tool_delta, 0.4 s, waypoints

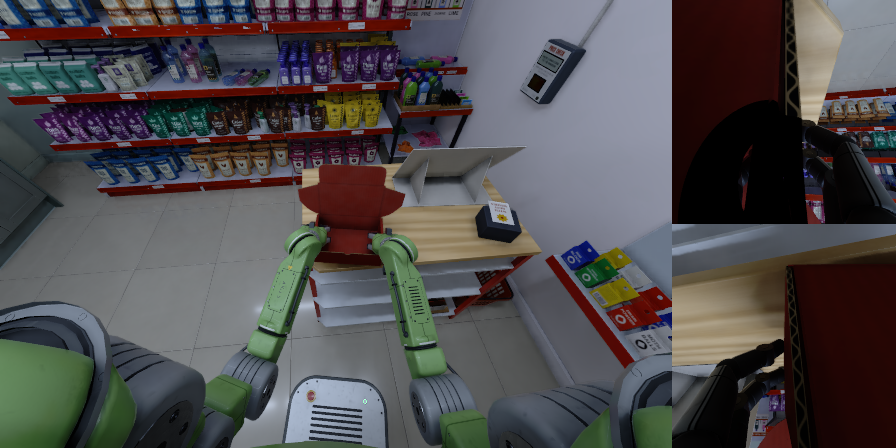R 161 690 474, 3 74 67, -100 -1 5, 3, tips 19 -4 144, 18 15 143, -18 14 143, -18 -5 143. L -69 684 507, 6 70 71, -100 0 9, 7, tips 19 9 145, 18 -14 143, -18 -12 145, -18 9 144. Base. Head 4 52. Camera 1622, 0 78 62, 100 0 0

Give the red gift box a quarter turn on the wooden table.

R500501502500500500497t500518490i500473486m500474486r500527481 L500501502500500499493t500494497i500501500m500512495r500493497 B522608411
